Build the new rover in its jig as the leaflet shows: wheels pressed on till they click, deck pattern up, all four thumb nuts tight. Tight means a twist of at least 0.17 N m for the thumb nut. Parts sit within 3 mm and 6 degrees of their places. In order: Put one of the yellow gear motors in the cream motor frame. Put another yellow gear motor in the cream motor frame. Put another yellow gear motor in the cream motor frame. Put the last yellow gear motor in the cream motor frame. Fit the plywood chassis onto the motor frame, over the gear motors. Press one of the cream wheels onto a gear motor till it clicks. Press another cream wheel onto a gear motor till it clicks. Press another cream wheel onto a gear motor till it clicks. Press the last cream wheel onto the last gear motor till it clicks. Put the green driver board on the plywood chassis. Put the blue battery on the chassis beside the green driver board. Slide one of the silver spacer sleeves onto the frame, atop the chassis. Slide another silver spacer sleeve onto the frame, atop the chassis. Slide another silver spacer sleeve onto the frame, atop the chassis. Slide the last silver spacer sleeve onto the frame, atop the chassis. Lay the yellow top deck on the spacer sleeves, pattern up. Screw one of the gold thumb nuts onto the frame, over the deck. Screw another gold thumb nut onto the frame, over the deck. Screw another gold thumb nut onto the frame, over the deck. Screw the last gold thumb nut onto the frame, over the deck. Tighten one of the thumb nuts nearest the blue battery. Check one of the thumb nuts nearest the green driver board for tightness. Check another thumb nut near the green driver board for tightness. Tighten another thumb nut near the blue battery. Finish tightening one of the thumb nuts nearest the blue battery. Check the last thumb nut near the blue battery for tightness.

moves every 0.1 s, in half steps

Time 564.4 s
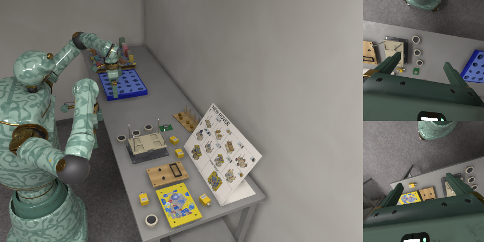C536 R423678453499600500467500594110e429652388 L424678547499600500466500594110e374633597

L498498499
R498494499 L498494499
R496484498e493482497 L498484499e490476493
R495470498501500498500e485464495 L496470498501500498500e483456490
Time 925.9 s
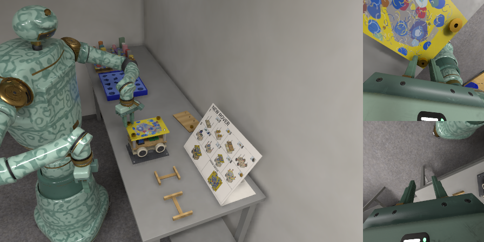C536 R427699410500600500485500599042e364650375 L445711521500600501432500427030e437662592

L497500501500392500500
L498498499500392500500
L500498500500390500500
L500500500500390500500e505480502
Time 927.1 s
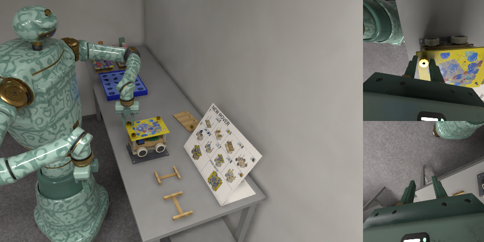C536 R427699410500600500485500599042e364650375 L445712521500600501599500511030e441647592

L498498499500392500500
L500498500500390500500
L499498502499392502500e501484498
L497500501499390502500
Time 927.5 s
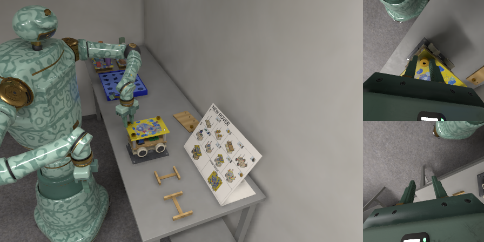C536 R427699410500600500485500599042e364650375 L445711521500600501553500585030e442642592

L498500499500392500500
L500500500500398500500
L500498500500408500500
L499498502500440500500
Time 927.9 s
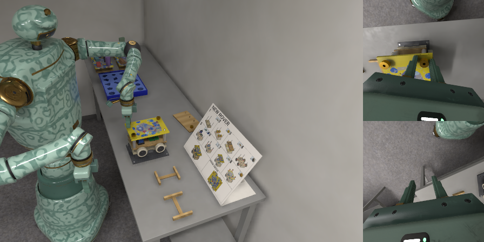C536 R427699410500600500485500599042e364650375 L445712521500600500488500599030e442637590

L499498502500476500500
hold
L500500500500500500482
hold
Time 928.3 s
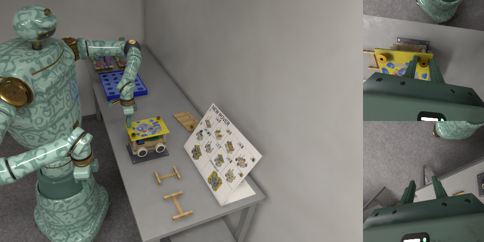C536 R427699410500600500485500599042e364650375 L445712521500600501470499595020e443637590

hold
hold
L498500499500502500500
L498500499500530500490
L498500499500564500500
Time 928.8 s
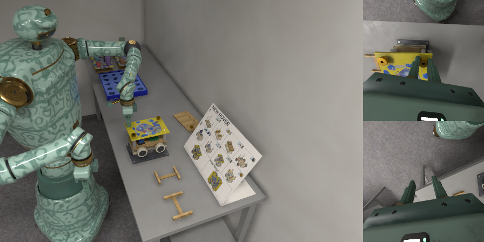C536 R427699410500600500485500599042e364650375 L445712521500600501485499599019e443637590

L498500499500590500500
L498500499500604500500e497528507
L498500499500610500500
L498500499500610500500
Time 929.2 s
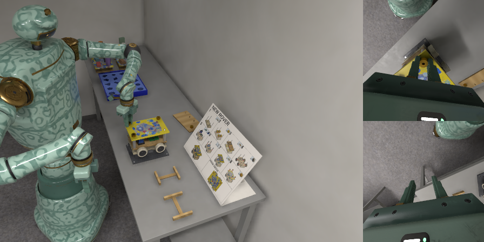C536 R427699410500600500485500599042e364650375 L445712521500600501557499582019e442642592

L499500497500610500500
L499500497500610500500
L499500497500610500500
L499500497500610500500e495530502
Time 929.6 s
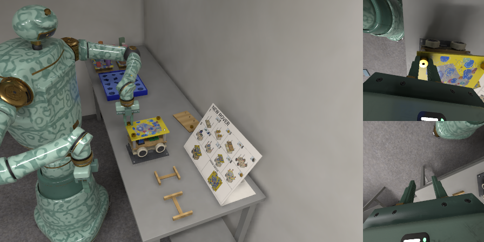C536 R427699410500600500485500599042e364650375 L445712521500600501599500517019e441646592

L498500499500610500500
L498500499500612500500
L496500498500610500500
L496500498500612500500
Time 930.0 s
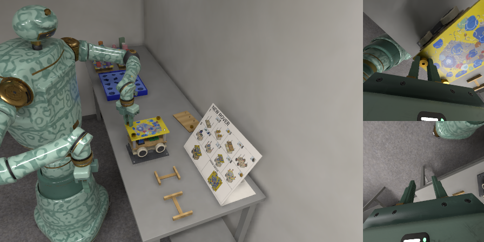C536 R427699410500600500485500599042e364650375 L445712521500600501580500440019e440651593

L496500498500610500500
L496500498500610500500e494530499
L496500498500610500500
L496500498500612500500
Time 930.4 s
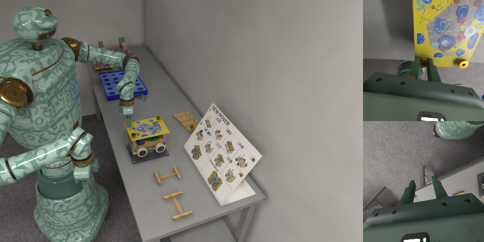C536 R427699410500600500485500599042e364650375 L445712521500600501512501401019e439657593

L496500498500612500500
L496500500500610500500
L496500500500610500500e490528498
L497500501500612500500
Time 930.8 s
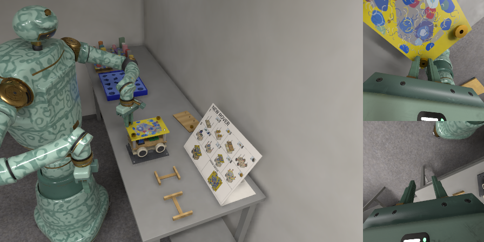C536 R427699410500600500485500599042e364650375 L445712521500600500436500423019e437662593

L497500501500610500500
L497500501500610500500
L497500501500612500500e487530494
L497500501500610500500
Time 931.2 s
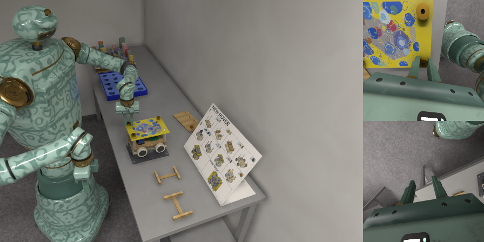C536 R427699410500600500485500599042e364650375 L445712521500600500400500493019e435667592

L497500501500604500500
L498500499500592500500
L500500500500560500500
L500500500500524500500
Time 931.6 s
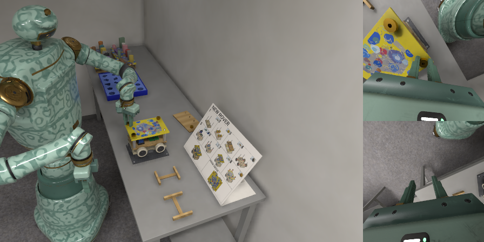C536 R427699410500600500485500599042e364650375 L445712521500600500411500546019e433671591

hold
hold
L500500500500500500511
hold
hold
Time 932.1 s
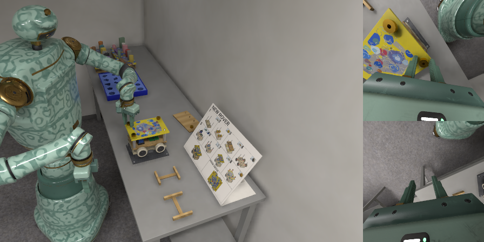C536 R427699410500600500485500599042e364650375 L445712521500600500412500547030e433671591

hold
L497498501500486500500
L497498501500454500500e504494502
L500500500500422500500
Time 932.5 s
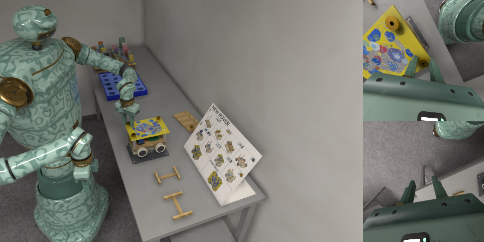C536 R427699410500600500485500599042e364650375 L445712521500600500408499539030e434670591

L500500500500402500500
L500498500500394500500
L499498502500392500500e509476504
L499500502500390500500
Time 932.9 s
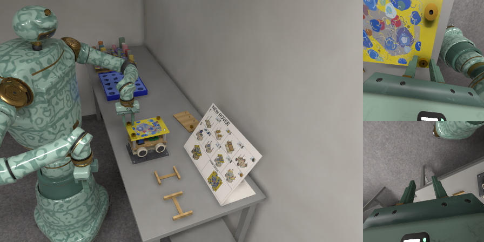C536 R427699410500600500485500599042e364650375 L445712521500600500408500460030e436665592

L500500500500390500500
L500498500500390500500
L500500500500390500500e506480501
L500498500500390500500
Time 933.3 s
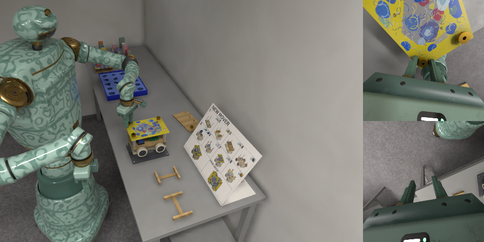C536 R427699410500600500485500599042e364650375 L445712521500600501457501410030e438660593

L497498501500392500500
L499500502500390500500
L500500500500390500500
L500498500499390502500
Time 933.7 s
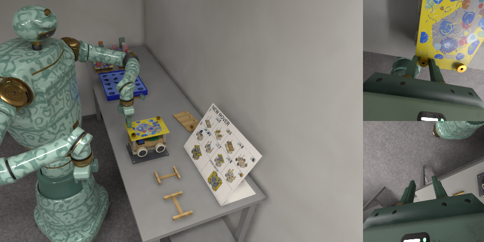C536 R427699410500600500485500599042e364650375 L445712521500600501536500407030e439655593

L498498499499392502500e504482500
L498498499500390500500
L497500501500390500500
L500500500500390500500
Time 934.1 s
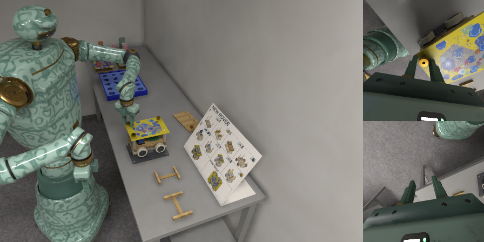C536 R427699410500600500485500599042e364650375 L445712521500600500596500471030e440650593

L500500500499392502500
L500498500499392502500
L499498502500390500500e503482497
L498500499502390501500
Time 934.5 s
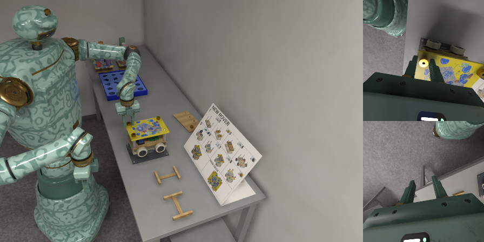C536 R427699410500600500485500599042e364650375 L445712521500600500587500549030e441645592

L498500499499390502500
L500498500500390500500
L499498502500390500500
L498500499500394500500
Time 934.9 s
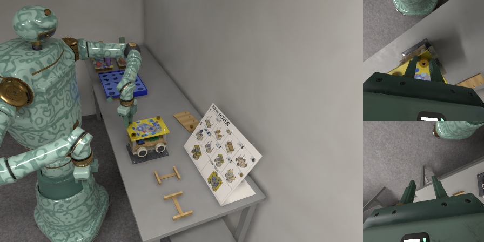C536 R427699410500600500485500599042e364650375 L445712521500600501525499597030e442640591

L498500499500402500500
L500500500500422500500e501490498
L501498503500458500500
L499500502
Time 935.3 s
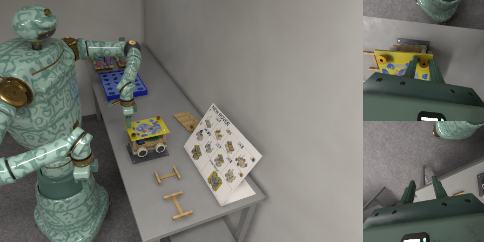C536 R427699410500600500485500599042e364650375 L445712521500600501471499596030e443637590

hold
L498500499500500500482
hold
hold
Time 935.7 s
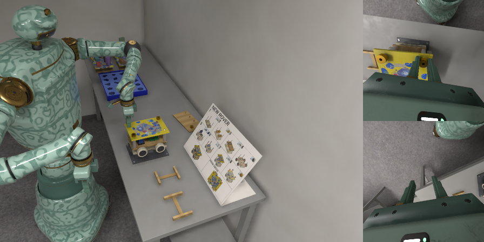C536 R427699410500600500485500599042e364650375 L445712521500600501470499595020e443637590

hold
L500498500500514500500
L500500500500548500490
L500500500500580500500
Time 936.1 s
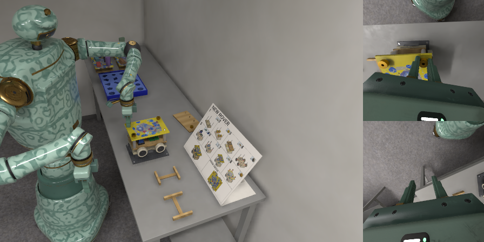C536 R427699410500600500485500599042e364650375 L445712521500600501492499600019e442638591

L500500500500598500500
L500500500500606500500
L498500499499610502500
L498500499500610500500
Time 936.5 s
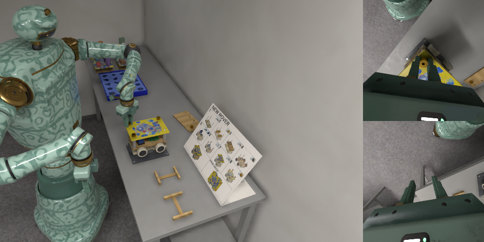C536 R427699410500600500485500599042e364650375 L445712521500600501557500582019e442642592

L498500499500608500500e496528505
L498500499500610500500
L498500499500610500500
L498500499500600500500
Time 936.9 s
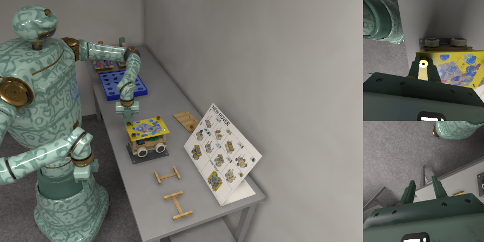C536 R427699410500600500485500599042e364650375 L445712521500600501600500507019e441647593

L498500499500572500500
L496500498500548500500
L496500498500538500500
L496500498500536500500
